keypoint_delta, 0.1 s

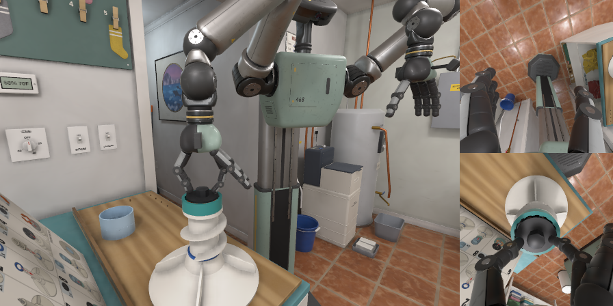R -66 177 478, 0 100 0, 100 0 2, 41, tips 0 -30 145, 23 102 129, 0 28 147, -23 102 129. L 531 13 652, 0 100 0, -96 0 -29, 126, tips 0 76 145, 23 -74 147, 0 -74 147, -23 -74 147. Base. Camera 425, 0 20 98, 100 1 0

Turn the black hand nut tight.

R500500500511501474487501526t500500500i500500500m500500500r500500500 L500500500 B500500500
